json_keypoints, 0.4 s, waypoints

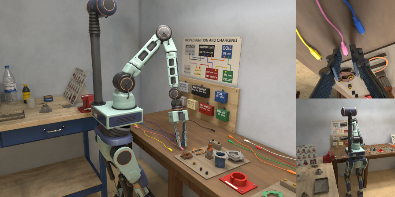R 253 -271 36, -7 -34 -94, 98 -18 0, 21. Base. Camera -521 -1186 599, 50 83 -25, 86 -52 0
{"arm": {"points": [260.5, -229.7, 148.5, 232.4, -266.9, 36.1, 272.9, -274.5, 36.0]}, "base": [0.0, 0.0, 0.000]}

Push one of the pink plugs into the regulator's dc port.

{"arm": {"points": [260.5, -229.2, 134.8, 233.0, -266.3, 22.1, 273.5, -273.7, 22.2]}}
